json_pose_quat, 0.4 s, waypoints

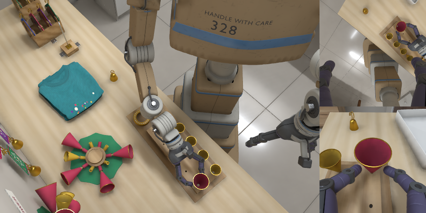R 421 -75 76, 60 56 -58, 68 -73 0, 37, tips 0 -27 146, 0 26 147. L 399 92 426, 0 0 -100, 0 -100 0, 126, tips 0 75 146, 0 -74 147. Base. Camera 658 -201 1130, -43 -2 -90, -9 100 2
{"right": {"position": [0.421, -0.075, 0.076], "rotation": [0.168, -0.826, -0.325, -0.428], "gripper": 0.037, "thumb": [0.000, -0.027, 0.146], "index": [0.000, 0.026, 0.147]}, "left": {"position": [0.399, 0.092, 0.426], "rotation": [0.001, -1.000, 0.000, 0.001], "gripper": 0.126, "thumb": [0.000, 0.075, 0.146], "index": [0.000, -0.074, 0.147]}, "base": [0.000, 0.000, 0.000]}

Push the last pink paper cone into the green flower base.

{"right": {"position": [0.432, -0.064, 0.064], "rotation": [0.168, -0.827, -0.325, -0.428], "gripper": 0.033, "thumb": [0.000, -0.026, 0.146], "index": [0.000, 0.025, 0.146]}, "left": {"rotation": [0.000, -1.000, 0.000, 0.000]}}
